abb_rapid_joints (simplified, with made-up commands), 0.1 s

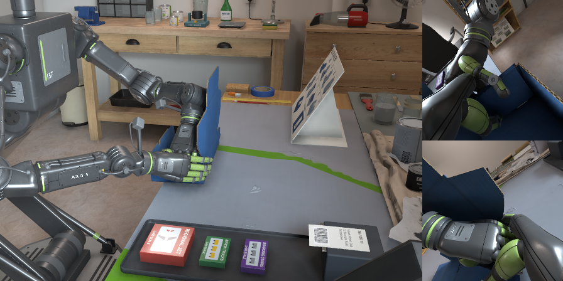R joints 22 44 -44 103 55 -15 75, 513 -89 798, 15 94 -29, 98 -19 -9, 96, tips 15 -21 118, 21 114 119, 4 115 121, -12 115 117, -28 112 97. L joints 53 1 -51 65 68 -77 -50, 493 -96 752, 0 0 -100, 8 100 0, 26, tips 16 -28 123, 21 -69 125, 4 -69 124, -13 -67 122, -28 -69 109. Torso joints 326. Base. Camera 768 -1213 1324, -15 91 -38, 99 17 0
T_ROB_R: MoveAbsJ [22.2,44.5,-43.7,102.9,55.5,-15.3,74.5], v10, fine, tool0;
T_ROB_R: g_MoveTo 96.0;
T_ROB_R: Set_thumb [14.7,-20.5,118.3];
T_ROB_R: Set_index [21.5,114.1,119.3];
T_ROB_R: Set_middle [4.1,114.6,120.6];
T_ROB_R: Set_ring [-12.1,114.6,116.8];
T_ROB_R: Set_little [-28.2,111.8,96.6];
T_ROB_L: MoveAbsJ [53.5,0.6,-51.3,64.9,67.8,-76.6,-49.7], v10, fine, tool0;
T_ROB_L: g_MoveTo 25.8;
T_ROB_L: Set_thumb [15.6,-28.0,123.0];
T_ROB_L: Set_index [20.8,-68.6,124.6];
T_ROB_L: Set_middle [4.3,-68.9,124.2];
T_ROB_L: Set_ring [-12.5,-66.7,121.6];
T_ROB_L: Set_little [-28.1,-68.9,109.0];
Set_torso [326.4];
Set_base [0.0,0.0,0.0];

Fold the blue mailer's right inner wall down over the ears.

T_ROB_R: MoveAbsJ [22.2,44.4,-43.7,102.9,55.4,-15.4,74.5], v10, fine, tool0;
T_ROB_R: Set_thumb [15.7,-20.5,118.3];
T_ROB_R: Set_index [21.0,113.1,120.2];
T_ROB_R: Set_middle [4.2,114.8,120.2];
T_ROB_L: MoveAbsJ [53.6,0.4,-51.3,64.8,67.6,-76.6,-49.5], v20, fine, tool0;
T_ROB_L: g_MoveTo 7.0;
T_ROB_L: Set_thumb [15.6,-37.0,121.0];
T_ROB_L: Set_index [20.8,-63.3,123.8];
T_ROB_L: Set_middle [4.3,-66.8,124.3];
T_ROB_L: Set_ring [-12.5,-65.0,121.6];
T_ROB_L: Set_little [-27.1,-66.9,109.0];
